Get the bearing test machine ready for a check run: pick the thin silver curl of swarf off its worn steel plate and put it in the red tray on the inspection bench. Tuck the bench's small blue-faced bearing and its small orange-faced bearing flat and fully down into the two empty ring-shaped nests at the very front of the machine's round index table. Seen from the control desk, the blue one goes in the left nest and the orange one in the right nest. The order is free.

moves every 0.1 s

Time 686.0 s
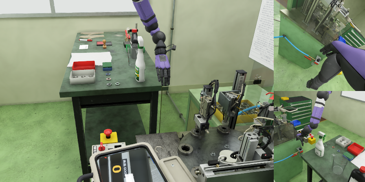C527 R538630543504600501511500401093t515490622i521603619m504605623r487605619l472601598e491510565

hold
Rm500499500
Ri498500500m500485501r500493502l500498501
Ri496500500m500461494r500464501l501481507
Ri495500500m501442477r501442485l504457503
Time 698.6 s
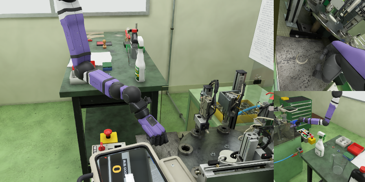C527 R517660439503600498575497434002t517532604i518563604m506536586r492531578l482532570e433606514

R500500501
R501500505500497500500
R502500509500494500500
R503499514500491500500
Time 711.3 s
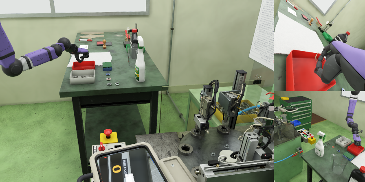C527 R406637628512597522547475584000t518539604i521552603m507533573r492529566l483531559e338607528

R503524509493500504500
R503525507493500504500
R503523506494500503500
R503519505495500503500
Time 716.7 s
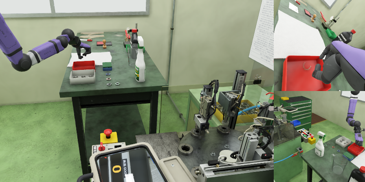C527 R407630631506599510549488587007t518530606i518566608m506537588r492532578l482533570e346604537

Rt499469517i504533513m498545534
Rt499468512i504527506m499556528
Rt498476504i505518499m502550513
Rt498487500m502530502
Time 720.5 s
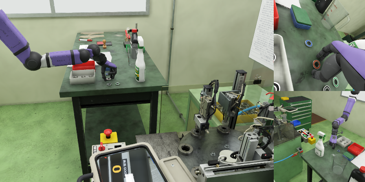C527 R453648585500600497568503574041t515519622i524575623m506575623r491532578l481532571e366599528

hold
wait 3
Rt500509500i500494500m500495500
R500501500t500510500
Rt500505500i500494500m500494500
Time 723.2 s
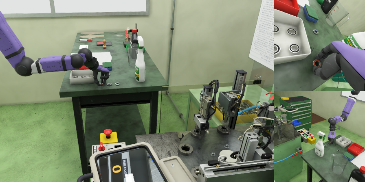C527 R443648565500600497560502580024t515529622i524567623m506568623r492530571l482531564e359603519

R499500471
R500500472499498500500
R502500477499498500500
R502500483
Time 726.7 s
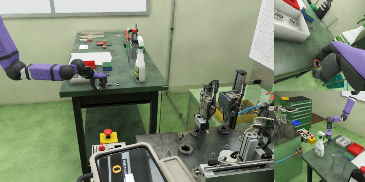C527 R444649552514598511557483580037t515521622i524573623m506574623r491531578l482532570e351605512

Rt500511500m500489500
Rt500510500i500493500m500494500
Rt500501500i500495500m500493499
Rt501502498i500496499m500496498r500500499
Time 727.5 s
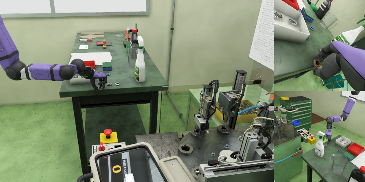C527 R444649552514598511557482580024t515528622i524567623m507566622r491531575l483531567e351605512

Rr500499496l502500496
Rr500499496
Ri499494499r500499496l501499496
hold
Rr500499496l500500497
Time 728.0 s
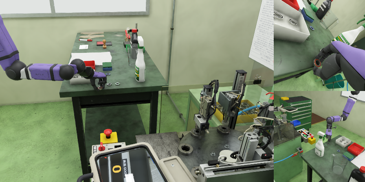C527 R444649552514598511557482580023t515528622i524567623m506566623r492529570l484530560e351605512

Rr500499496l500500498
R500499501500500500500
R500494503r500500496l500500498
R499489505501501500500
R498485506502504500500
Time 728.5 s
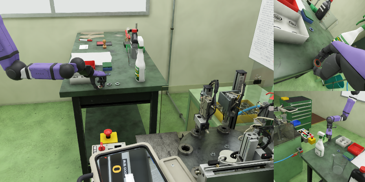C527 R444647554515598512557482580023t515528622i524567623m506566623r492528566l483531557e351605513

R495483507504507499500r500500497
R493479509506511498500
R486476505508514497500
R477475497509516495500
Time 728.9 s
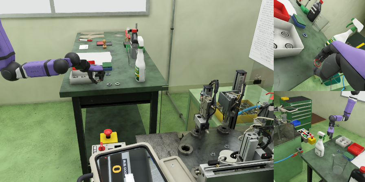C527 R441638557519597517568474569023t515528622i524567623m506566623r492528565l483531556e342607514

R469477489508516494500
R466479486507515493500
R470482486505512493500
R476486488503509494500
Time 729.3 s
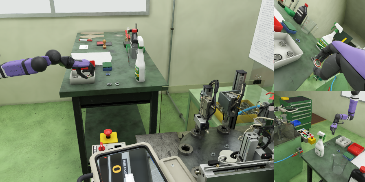C527 R428629552532592521578462550023t515528622i524567623m506566623r492528564l483531556e316608516

R486491492502506496500
R494497497501503498500
hold
hold
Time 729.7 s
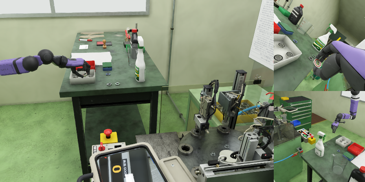C527 R424626550537591521579458545023t515528622i524567623m506566623r492528564l483531556e308607517

hold
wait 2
B502501497
B504502491
B507504483
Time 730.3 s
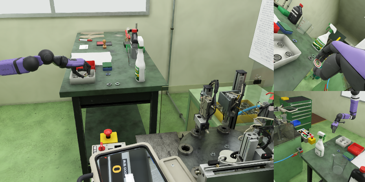C527 R425626549537591520579458544023t515528622i524567623m506566623r492528564l483531556e309607517

B511506476
Rm501497499r500501498 B515508469
B518510463
B520513457
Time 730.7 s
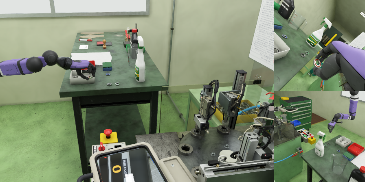C527 R434626541538591517583458537023t515528622i524567623m506566623r492529564l483531556e316607520

B523516451
B527519445
B530522439
B531526435
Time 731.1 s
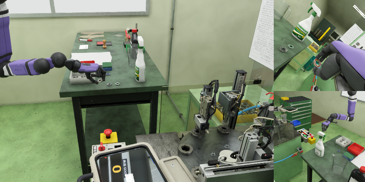C527 R451626527541591511588458523023t515528622i524567623m507567623r492529564l483531556e330607525

B532530431
B534534427
B535539423
B534544420
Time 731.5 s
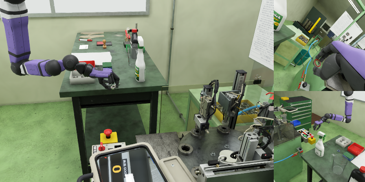C527 R470626507542591502591458504023t515528622i524567623m507567623r492529564l483531556e352607531

B533547417
B531550415
B529554414
B526557414
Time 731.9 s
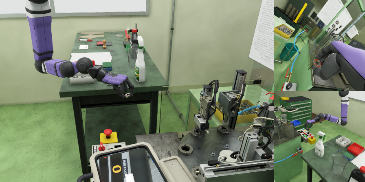C527 R488626486541591492589458481023t515528622i524567623m507567623r492529564l483531556e380607539

B522559414
B517559414
B514558415
B510557417
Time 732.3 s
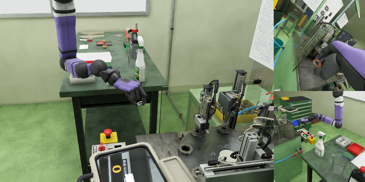C527 R501626467538591481581458459023t515528622i524567623m507567623r492529564l483531556e410607545

B506556419
B502554422
B499551425
B496547429
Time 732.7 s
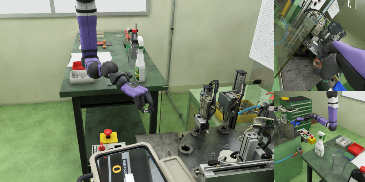C527 R508626453532591473569458442023t515528622i524567623m507567623r492529564l483531556e437607550

B494542433
Ri499493498 B493538437
B493533442
B492529448
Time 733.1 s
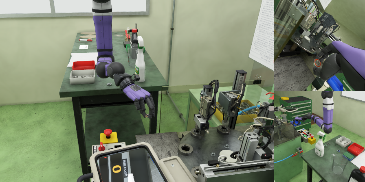C527 R508626444527591467557458430023t515528622i524567623m507567623r492529564l483531556e457607553

B492525455
B492521461
B493517467
B494513473
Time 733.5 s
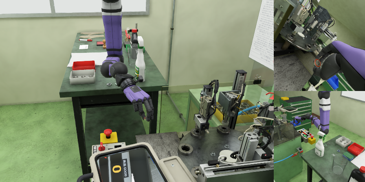C527 R506626441522591464548458423023t515528622i524567622m507567623r492529564l483531556e469607555

B495509480
B497506487
B499503494
hold
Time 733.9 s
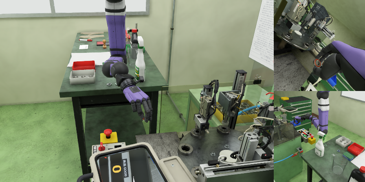C527 R506626439521591463545458421023t515528622i524567622m507567623r492529564l483531556e473607555

hold
R505499491501498500500
R510498480501496501500
R515497468502494502500
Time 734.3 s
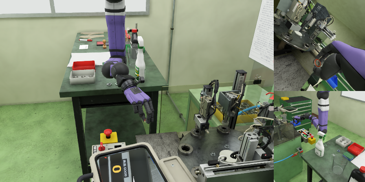C527 R507626437521591465546459422023t515528622i524567622m507567623r492529564l483531556e472608550

R519498463503493502500
R521497456503492502500
R523496454504492503500
R524496454504492503500
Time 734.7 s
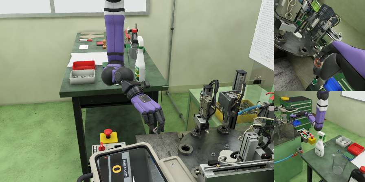C527 R516625418522593472557464426023t515528622i524567622m507567623r492529564l483531556e471608524

R524497454504492503500
R524498455504491503500
R524498454504491504500
R526500455506492506500
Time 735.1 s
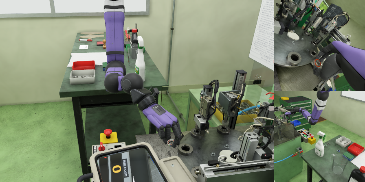C527 R526625399520596480568472432023t515528622i524567622m507567623r492529564l483531556e473599497

R527503456507493508500
R526505462508495509500
R523508471508496510500
R518508481507497509500
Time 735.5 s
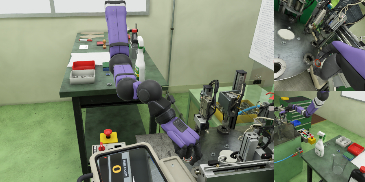C527 R537627383509599493576489436023t515528622i524567622m507567623r492529564l483531556e481583474

R512506487505499506500
R505504494502500503500
hold
hold
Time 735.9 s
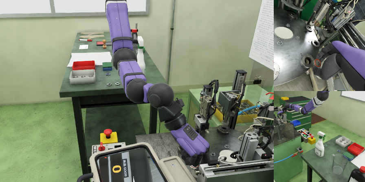C527 R540628380503600498577496437023t515528622i524567622m507567623r492529564l483531556e485577468

R500500501500500500500
R500500500
hold
R500500499
R501500494
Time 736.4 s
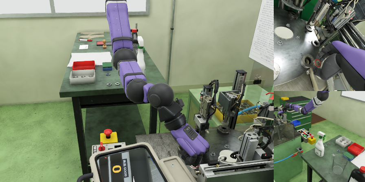C527 R540628380503600498577496437023t515528622i524567622m507567623r492529564l483531556e485577468

R501500489t502510497m500497500
R501499491
hold
hold
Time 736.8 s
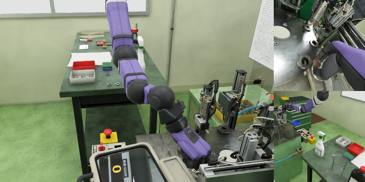C527 R540628377503600498577496437023t515528621i524567622m507567623r492529564l483531556e486573466

hold
R507503506499501502500
R514506512498501503500
R517509514497500502500
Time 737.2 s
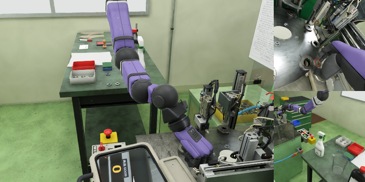C527 R543630379501600496577497436023t515528621i524567622m507567624r492529564l483531556e488576469

R511508509497500502500
R506509505
R503510502
R500507500
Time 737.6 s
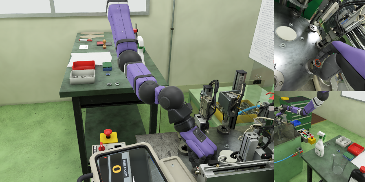C527 R546634382499600494577497436023t515528621i524567622m507567624r492529564l483531556e490580473

hold
hold
hold
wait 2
R500501500
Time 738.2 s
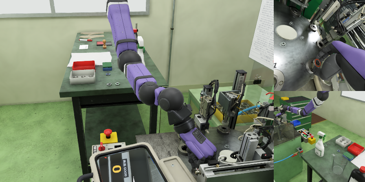C527 R546634382499600494577497436023t515528621i524567622m507567624r492529564l483531556e490580473

R501502501
R501503501
R500503500
R500503499
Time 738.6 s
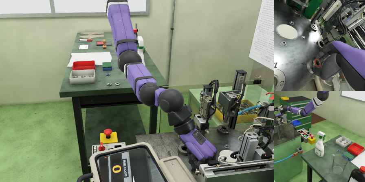C527 R546636382499600494577497436023t515528621i524567622m507567624r492529564l483531556e490580473

R500502500
R500503500
R500500500
hold
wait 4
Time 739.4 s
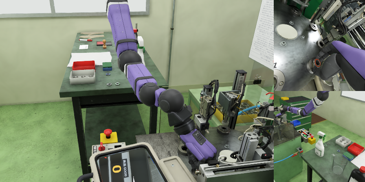C527 R546636382499600494577497436023t515528621i524567622m507567624r492529564l483531556e490580473

R498500500
R497500501
hold
hold
hold
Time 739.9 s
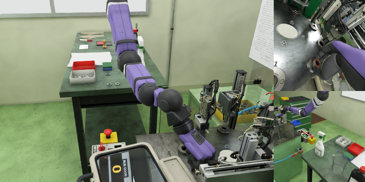C527 R545635382499600494577497436023t515528621i524567622m507567624r492529564l483531556e489581473

Rt500505499i499497500m500498499r500500499
Rt499500500i500499500m500499500r500500499
Rt500498500i500501500m500502500r499500500
Rt500497500i500503500m500503500r499500500
